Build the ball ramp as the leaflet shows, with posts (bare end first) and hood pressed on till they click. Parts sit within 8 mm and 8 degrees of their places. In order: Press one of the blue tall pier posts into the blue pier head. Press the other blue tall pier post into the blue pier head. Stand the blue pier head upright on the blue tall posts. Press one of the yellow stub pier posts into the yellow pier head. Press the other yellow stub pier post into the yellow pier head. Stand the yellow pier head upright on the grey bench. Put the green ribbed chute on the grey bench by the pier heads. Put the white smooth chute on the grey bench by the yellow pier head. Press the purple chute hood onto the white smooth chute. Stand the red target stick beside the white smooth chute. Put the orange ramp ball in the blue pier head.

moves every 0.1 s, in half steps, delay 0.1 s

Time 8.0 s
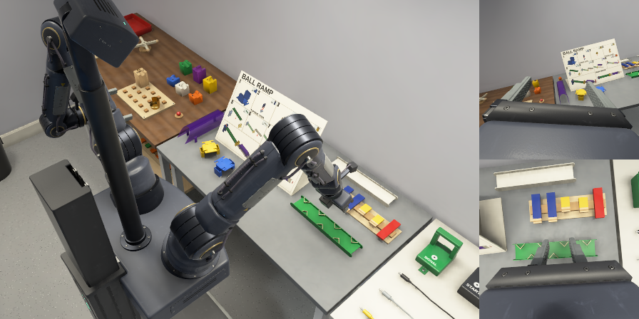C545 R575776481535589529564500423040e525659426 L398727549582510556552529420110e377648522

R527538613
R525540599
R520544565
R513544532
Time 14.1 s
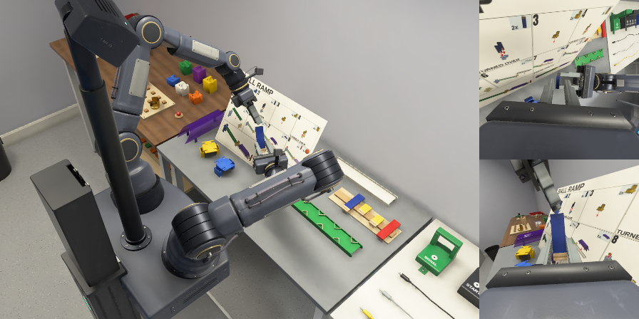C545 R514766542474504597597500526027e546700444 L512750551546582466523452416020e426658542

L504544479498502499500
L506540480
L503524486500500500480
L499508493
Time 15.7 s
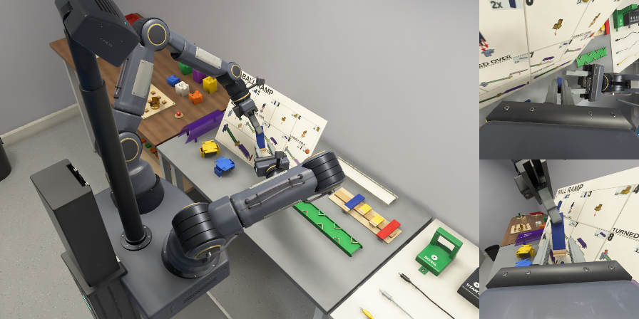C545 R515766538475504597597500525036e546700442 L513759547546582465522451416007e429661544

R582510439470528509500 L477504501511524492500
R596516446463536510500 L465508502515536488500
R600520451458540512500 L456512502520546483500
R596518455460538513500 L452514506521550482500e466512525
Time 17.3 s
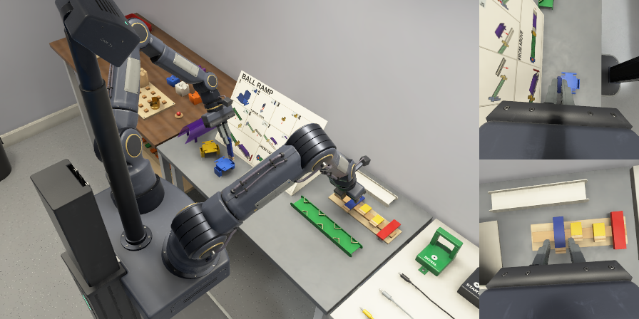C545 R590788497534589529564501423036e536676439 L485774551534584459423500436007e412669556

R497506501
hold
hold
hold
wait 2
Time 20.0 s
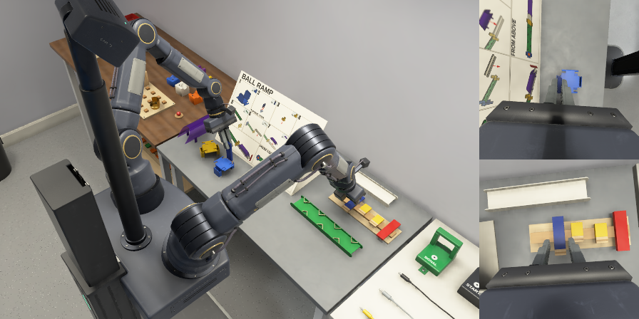C545 R590790497535589529564500423036e537678441 L485779550527591468423500436007e419667554

L503504495508500506500
L502506496504500505500
L499510497
L499510497
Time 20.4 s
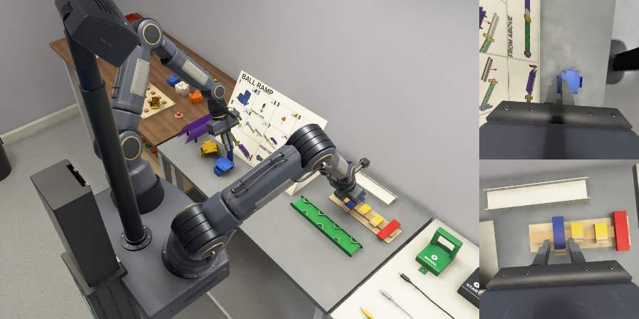C545 R590790497535589529564500423036e537678441 L486780549523593473423500436007e423666551

L496510498
L498498499
hold
hold
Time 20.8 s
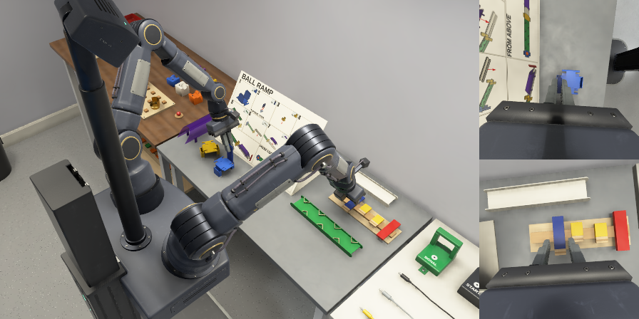C545 R590790497535589529564500423036e537678441 L486781549523593473423500436007e424666551

hold
hold
hold
R498502499
R500522500
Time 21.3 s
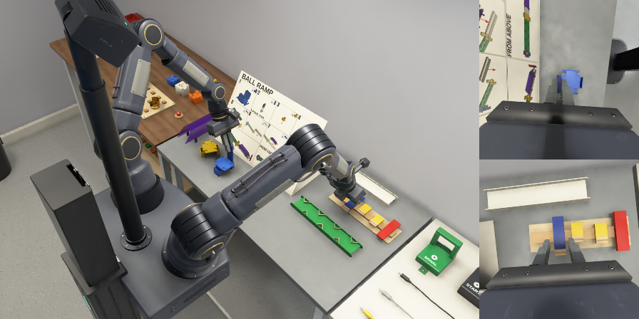C545 R590790497535589529564500423036e537678441 L486781549523593473423500436007e424666551

R503542504
R503538504
R500522500500500500464 L499500497500500500514
R499508497
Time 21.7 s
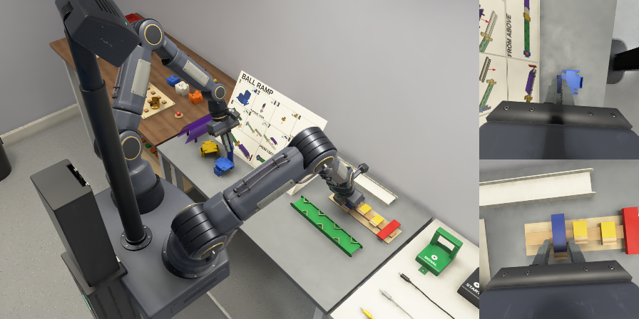C545 R591798498535589529564500423036e538683444 L486781549523593473423500436007e424666551

hold
R500498500
R498494499 L498494499
R495474497 L500474500
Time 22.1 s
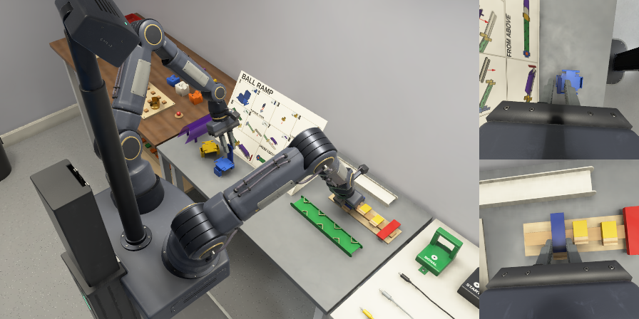C545 R591798498535589529564500423027e539684444 L486781548523593473423500436021e424666551

R487450495503496499500 L506454497497496501500
R460442495512478495500 L532440485491482504500
R430452495520460492500 L562438476482466509500
R414460500524452492500 L583444471474456511500
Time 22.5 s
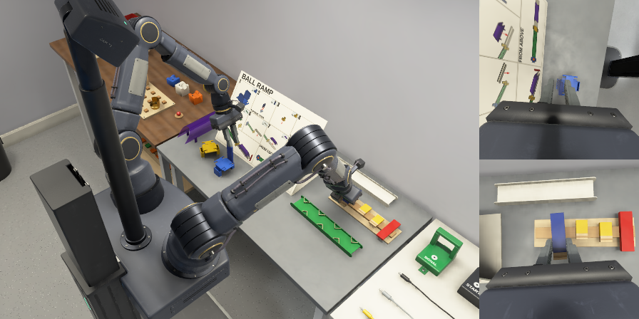C545 R585789497533586538572502431027e537677438 L491771547523593470430495429021e423662548

R406466507529450492500 L591452468471450512500
R407470515535450493500 L591454468473450513500
R406470521539450495500e544558372 L592452467473448513500
R407466526541454494500e542578380 L592454467471448512500
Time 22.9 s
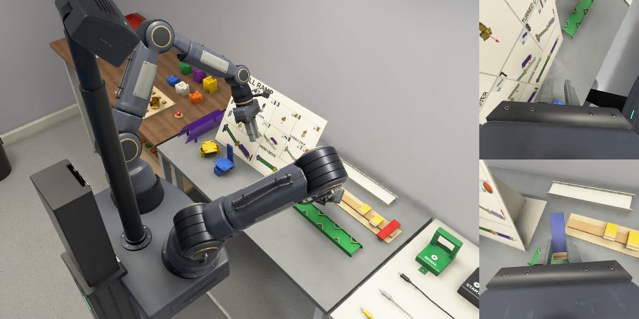C545 R565782499518573566593510464027e540674419 L511760540527588461462472412021e433662544

R405466534544458494500e537588404 L590456470471450512500
R401464543551466493500e531584444 L573462477477460509500
R399462551556472493500e529580484 L551472484486470506500
R407462562557484489500 L525486491492484503500
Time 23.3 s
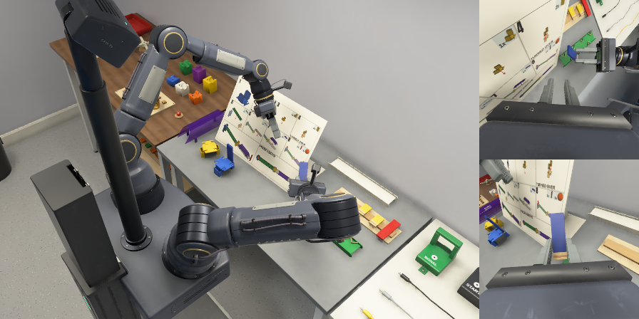C545 R545774507499545589599511495027e547690400 L529751534534582455495454411021e443664540

R423464570558494488500
R453470568548502487500 L497498501
R474478559535506489500 L497498501500500500500
R487486534519506494500
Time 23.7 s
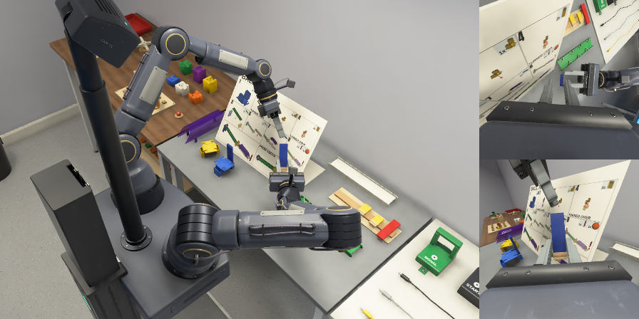C545 R531767522498509600600502502027e553709406 L531750533536582455500452413021e444665539

R495494509505502498500
hold
hold
hold
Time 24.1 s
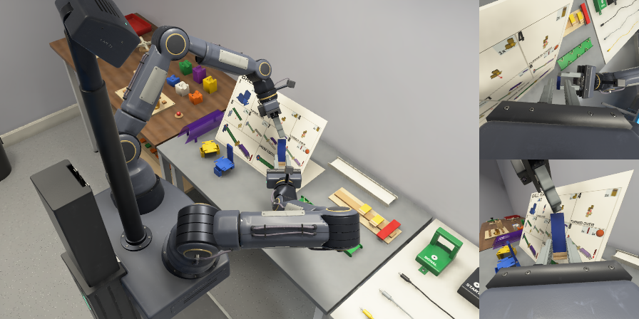C545 R531766524500503600600500500027e554714410 L531750533536582455500452413021e444665539

hold
R497500501 L497498501
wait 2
L496500500
hold
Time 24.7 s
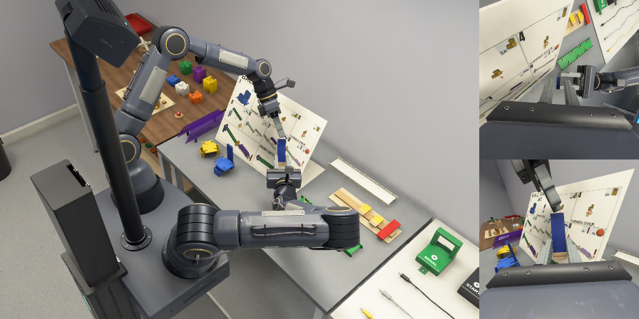C545 R531766524500504600600500500027e554714410 L531750534536582455500452412021e444665539

L498498499
L499510493
L499532481
L498538478502498501500
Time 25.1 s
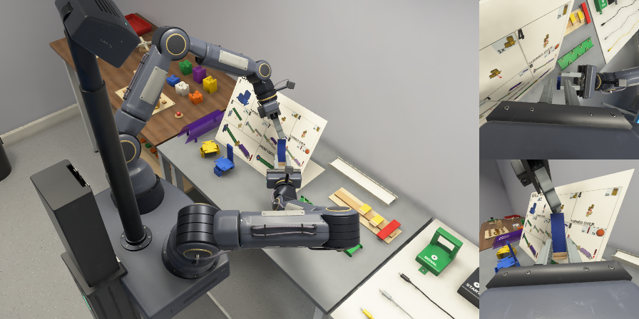C545 R531766524500504600600500500027e554714410 L531753533536582455500452412021e445665539

L498526483
L498512490501500498479
L497504496
R497498501 L497500501500500500500
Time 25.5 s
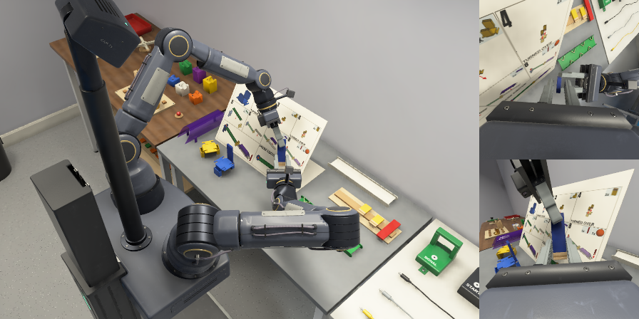C545 R531766524500504600600500500027e554714410 L531758530536582455500452412021e446666539

hold
hold
hold
hold
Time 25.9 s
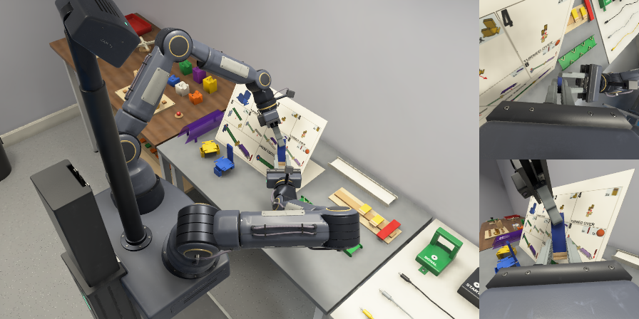C545 R531766525500504600600500500027e554714410 L531758530536582456500452412007e446666539

hold
R498498499501500498515
R498498499501500498509
R498498499500500500500
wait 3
R498498486
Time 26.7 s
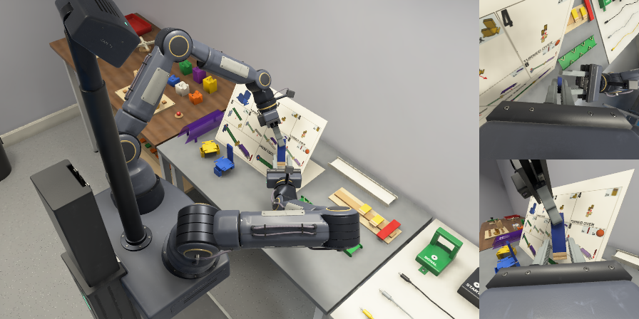C545 R531766525500504600600500500036e554714410 L531758530536582455500452412007e446666539

R498498461
R511490436493502501500 L481500501504506497500
R532476417482508504500e477420427 L452506506509518491500e465492520
R549466415472512506500e461388428 L418510514513530484500
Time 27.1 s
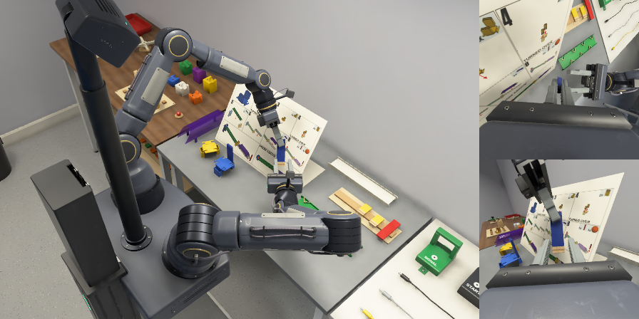C545 R532765516501506600600500499036e553710403 L530758530535582456498453412007e445666539

R558462420467514507500e444372439 L392514521517540480500
R556464432469514508500e439384452 L378518522521548477500
R542472450475510505500e449418469 L373520522524550476500
R525484470486506502500 L378518522523548478500
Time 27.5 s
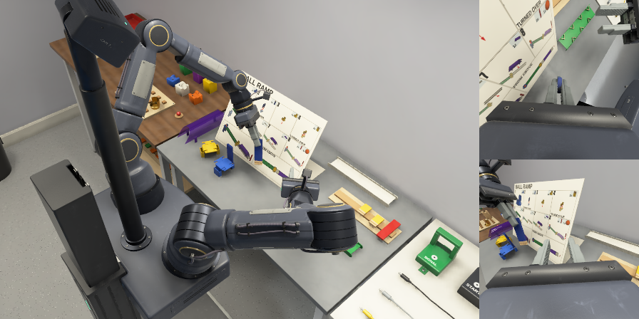C545 R544758499510529595599505488036e542684389 L508762534535583457466468411007e429662546

L376518521523548478500
R501498498 L383524520520546479500
R498498499500500500500 L396530518519542481500
L426534511514530487500
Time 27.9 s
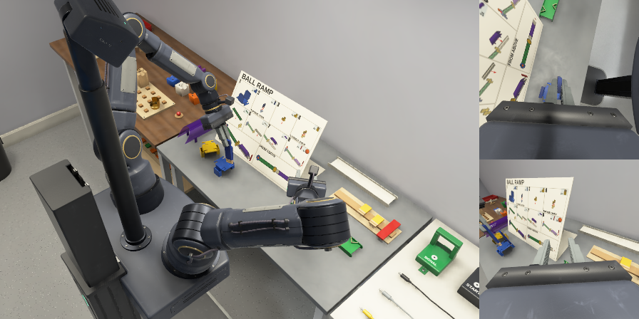C545 R547756495512535593599505486036e537678387 L481766539535584459433491426007e410659548

L466534505505514494500
R500500500 L493526501
L500510500
hold
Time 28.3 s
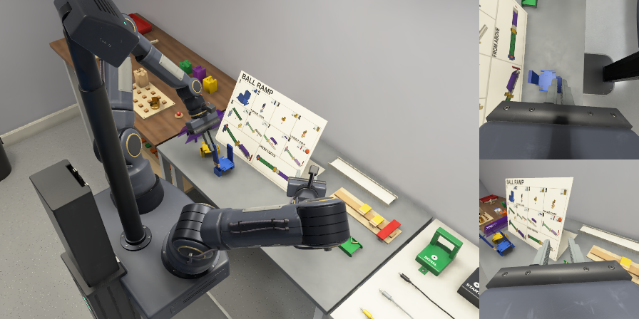C545 R548756495512535593599505485036e537678387 L472773541534584459423500436007e405662551

L498498499
hold
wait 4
L498500499
L499504497500498500500
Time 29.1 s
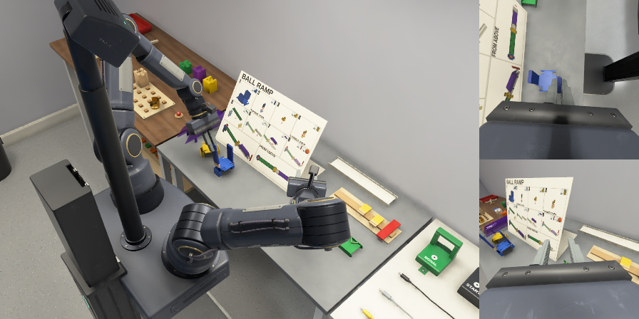C545 R548756495512535593599505486036e537678387 L472774541534585459423500436007e405662551

L499508497
L499510497500498500500
L500508500
L500508500
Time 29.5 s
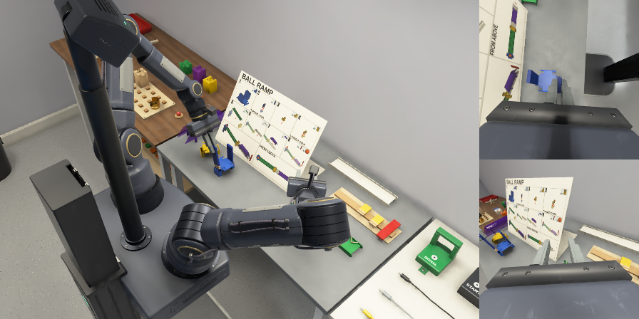C545 R548756495512535593599505486036e537678387 L472776540535585459424500435007e406663552

L500508500
L500510500
L497510501
L496506503502500501500
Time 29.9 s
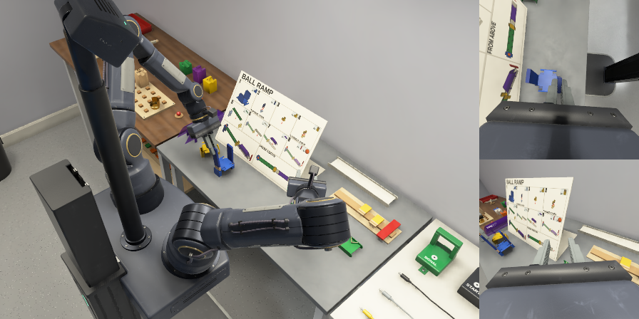C545 R548756495512535593599505486036e537678387 L472778541535585460424500435007e406665553

L495502502
L498500499504500505500
L502500496510500507500
L504502493511500510500
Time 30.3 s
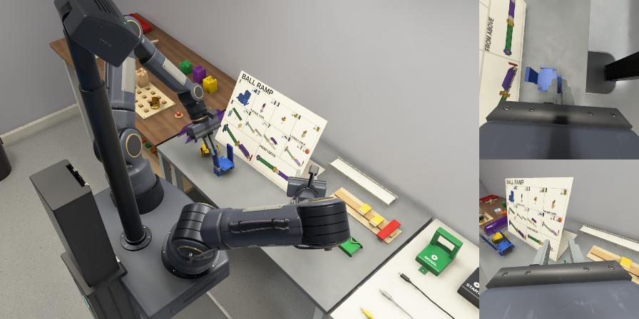C545 R547756495512535593599505486036e537678387 L472779541533586462424500435007e408665553

L504502493511500510500
L504502493510500507500
L503502495510500507500
L503504495510500507500
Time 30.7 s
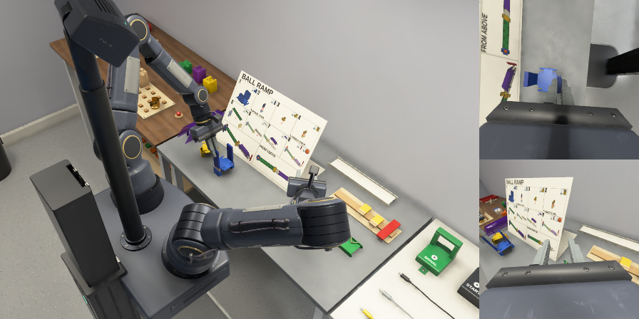C545 R548756495512535593599505485036e537678387 L473779540527591469424500435007e414661549

L503504495508500506500
L500508496
L499510497
L498510499
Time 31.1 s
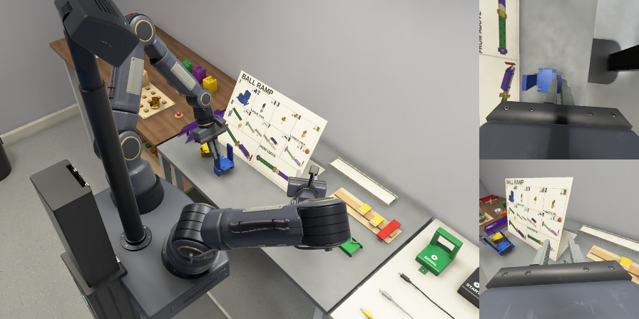C545 R548756495512535593599505486036e537678387 L474781539523593473424500435007e419660547

L496512498
L498500499
hold
hold
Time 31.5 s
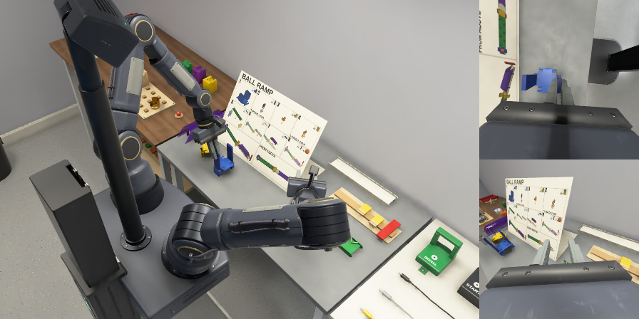C545 R548756495512535593599505485036e538678387 L474781539523593473424500435007e418660547

hold
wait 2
R490490515499494515540 L496484498
R484482530498488530540e507510499 L498468499501500498500
R485480533498486535540e502484526 L506462501503504490500
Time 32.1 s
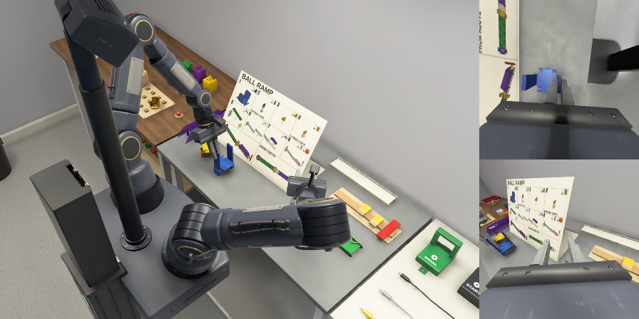C545 R547755496508536593599510488036e538679386 L474780539523593473424500435007e418659547

R483480532497486537540e495462561 L511462501505510482500
R480478535496486538534e493458571 L514464503505512478500
R476474542495482545500e497472571 L522466505508518468500
R474470545494480551500 L529472504511524456500
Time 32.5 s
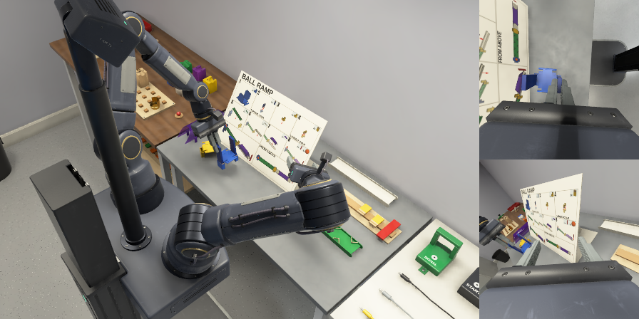C545 R543751504488537592593536498081e537673397 L476772539532591474421511440007e411656544

R472468549494478555500 L534474504512526450500
R473466551493478557500 L534474504513528448500
R476464551493478557500 L534472504513528448500
R474462550494480555500 L533472501512528450500
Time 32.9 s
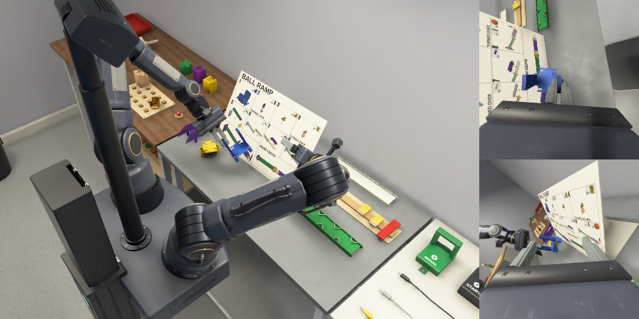C545 R538744515459531586571570509092e539673412 L484766540557578473420544458007e397663551

R474462550495480556500 L533470501513528448500
R474464550495480554500 L530470502513526448500
R469470542496482543500 L529470501513526448500
R466480534498488530500 L529470501512528450500
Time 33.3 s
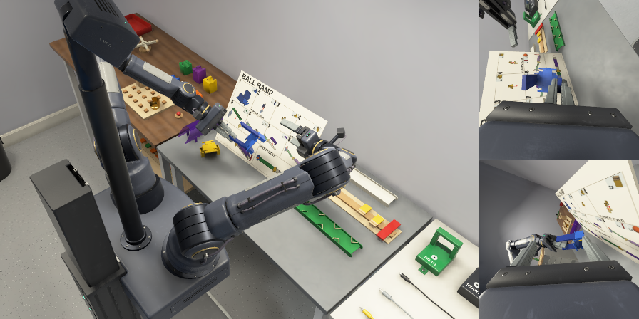C545 R533736526436513576534593513092e543681425 L491760541576555466437575479007e381684562

R477488518501496516500 L528470499512528450500e470634527
L527470496512526450500e483636520
L524470497512526450500
R502500496500500500500 L526472498512526450500
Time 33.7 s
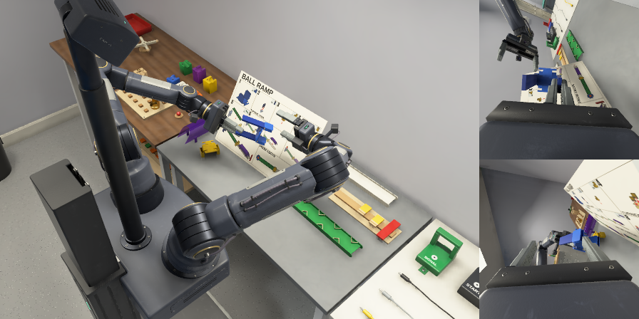C545 R528734531431504572519597514092e544685430 L497753542584528453467595498007e373713568

L526472498512528450500
L522472498513526453500
L515476497511520461500
L511484497507514474500
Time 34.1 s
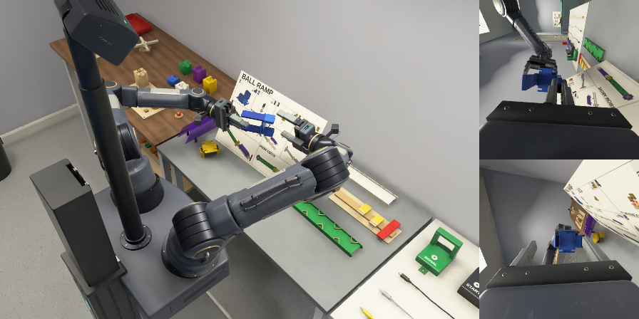C545 R528734531431504572519597514092e545685430 L503748542578503437506599511007e379737569

L506490497503508486500
hold
hold
hold
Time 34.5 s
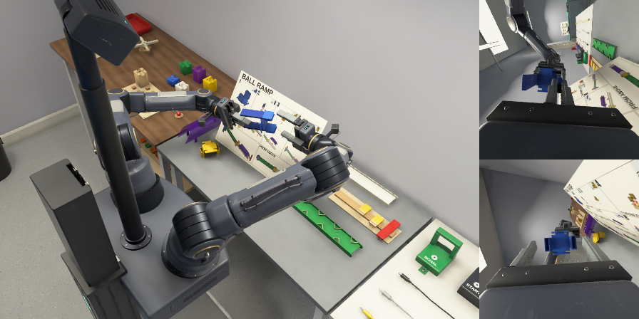C545 R528734531431504572519597514092e545685430 L504745542573495432519597513007e384742569

hold
hold
L500498496
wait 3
R474504507
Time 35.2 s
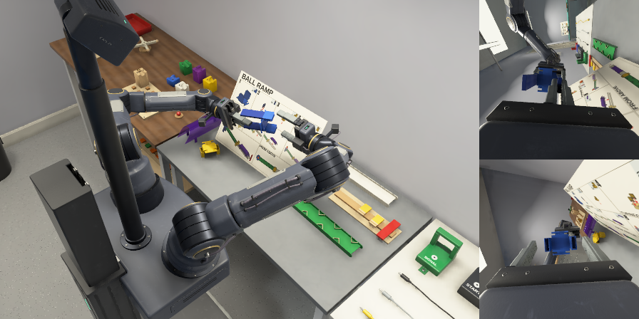C545 R528734531431504572519597514092e545685430 L504745541573495432519597513007e384742569

R451506515499500502500
R454506514
R473502508500500500460
R487500502500500500460 L501498498
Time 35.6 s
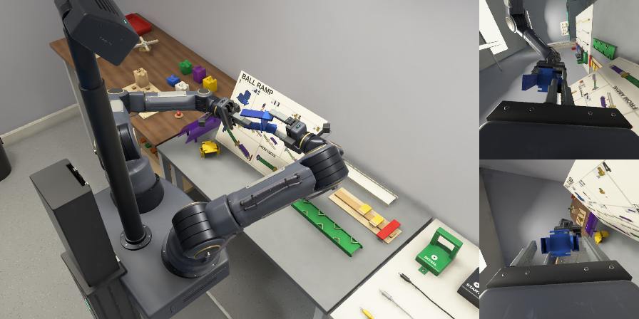C545 R521735534431503572519597513092e544685432 L504745541573495432519597513007e384742569

R496500498500500500460
hold
R499498497
R499498497500500500460
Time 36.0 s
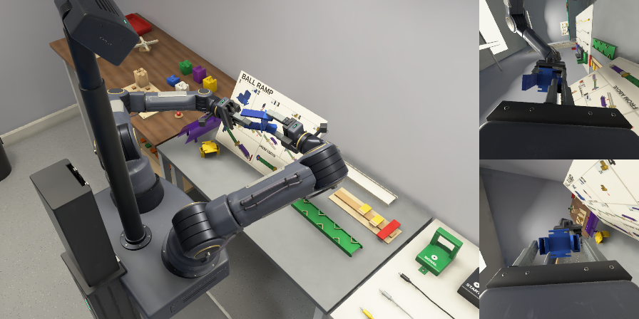C545 R520735534431503572519597513078e544685432 L505745541573495432519597513007e384742570

R499498497500500500490
R499498497500500500490
R499498497502500501490 L499498497500500500514
L498498499500500500511
hold
